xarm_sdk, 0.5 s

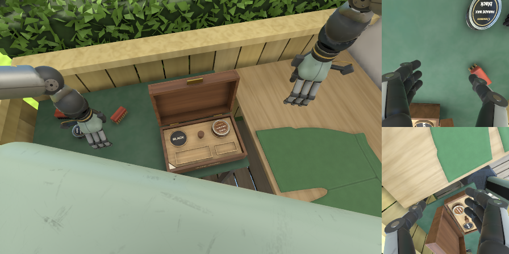R 556 -242 301, -1 0 -100, -100 -1 1, 78, tips 0 -49 145, 23 47 147, 0 47 147, -23 47 147. L 345 428 106, 2 -1 -100, 91 42 1, 96, tips 0 58 145, 23 -56 147, 0 -56 147, -23 -56 147. Base. Head 12 64. Camera 113 14 798, 43 9 -90, 21 -98 0
right.set_servo_cartesian([555.9, -242.4, 300.8, 179.5, -0.2, -89.7])
right.set_gripper_position(527)
right.move_thumb(0.0, -48.7, 144.7)
right.move_index(23.0, 46.7, 146.9)
right.move_middle(0.0, 47.1, 146.6)
right.move_ring(-23.0, 46.7, 146.9)
left.set_servo_cartesian([345.0, 428.0, 106.0, 179.3, 0.7, 114.8])
left.set_gripper_position(646)
left.move_thumb(0.0, 57.8, 145.0)
left.move_index(23.0, -56.4, 146.5)
left.move_middle(0.0, -55.7, 146.7)
left.move_ring(-23.0, -55.6, 146.7)
base.move(0.0, 0.0, 0.0)
head.move(11.9, 63.9)

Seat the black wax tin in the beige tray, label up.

right.set_servo_cartesian([555.8, -242.4, 300.8, 179.5, -0.2, -89.7])
right.move_thumb(0.0, -48.9, 145.1)
right.move_index(23.0, 47.1, 147.0)
right.move_middle(0.0, 47.5, 146.5)
right.move_ring(-23.0, 46.9, 147.0)
left.set_servo_cartesian([360.2, 547.1, 85.7, 179.1, 0.6, 114.7])
left.move_thumb(0.0, 58.0, 145.0)
left.move_index(23.0, -56.7, 146.7)
left.move_middle(0.0, -55.6, 146.6)
left.move_ring(-23.0, -55.5, 146.5)
head.move(12.0, 63.9)
